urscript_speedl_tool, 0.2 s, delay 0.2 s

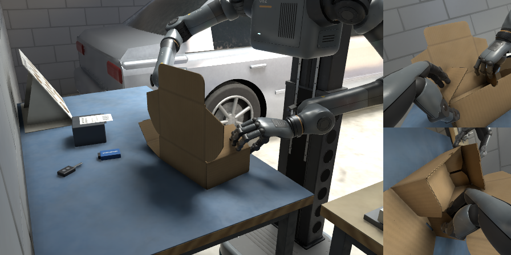R -61 453 991, -44 85 -27, 56 3 -83, 0, tips 15 37 123, 24 53 125, 6 50 124, -16 83 125. L 144 411 876, -67 73 12, 71 59 40, 60, tips 16 -7 124, 27 -82 125, 6 -84 124, -16 -80 121. Base. Camera 1306, 0 38 93, 100 1 0

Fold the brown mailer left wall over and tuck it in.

speedl(in_tool([0.000, 0.000, 0.000, 0.00, 0.00, 0.00]), a=5) # right
rq_move(254) # right
set_thumb([0.000, 0.000, 0.000]) # right
set_index([0.000, 0.000, 0.000]) # right
set_middle([0.000, 0.000, 0.000]) # right
set_ring([0.000, 0.000, 0.000]) # right
speedl(in_tool([0.003, -0.010, 0.011, -0.05, -0.05, 0.13]), a=5) # left
rq_move(145) # left
set_thumb([0.000, -0.006, 0.000]) # left
set_index([-0.001, 0.009, 0.000]) # left
set_middle([0.000, 0.005, 0.000]) # left
set_ring([0.001, 0.006, 0.000]) # left
set_base([0.000, 0.000, 0.00])
